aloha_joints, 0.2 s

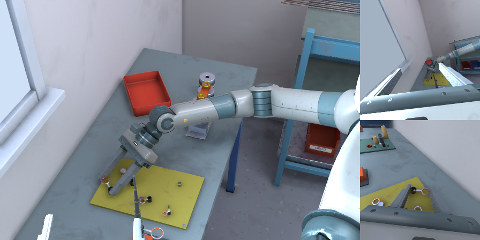R joints 59 22 -68 84 -104 44 -20, 727 75 27, 30 74 -60, 93 -38 0, 62. L joints 21 61 49 118 -58 87 -18, 412 428 480, 60 -78 -17, -80 -58 -17, 128. Torso joints 612. Base. Camera 69 715 1097, 39 -63 -67, -85 -53 0
[0.365, 1.068, 0.855, 2.060, -1.004, 1.511, -0.320, 1.00, 1.037, 0.391, -1.187, 1.459, -1.806, 0.765, -0.342, 0.49, 0.612, 0.000, 0.000, 0.000]

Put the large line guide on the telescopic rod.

[0.365, 1.068, 0.855, 2.060, -1.004, 1.512, -0.320, 1.00, 1.038, 0.390, -1.188, 1.459, -1.809, 0.766, -0.339, 0.41, 0.612, 0.000, 0.000, 0.000]
